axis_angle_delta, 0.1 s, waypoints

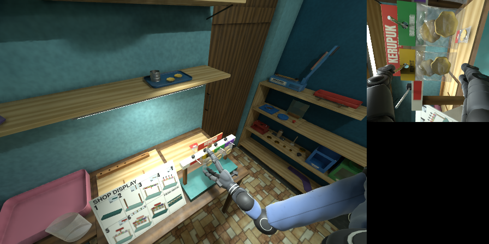R 598 -256 228, 93 36 -5, -5 -2 -100, 152, tips 0 -91 177, 15 90 178, -15 91 178. Base. Head -11 37. Camera 139 -25 909, 78 -14 -61, -18 -98 0

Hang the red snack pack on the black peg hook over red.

thumb: 0.0 -0.1 0.0; index: 0.0 0.0 0.0; middle: 0.0 0.0 0.0
base: 0.0 0.0 0.0
head: 0.2 0.1
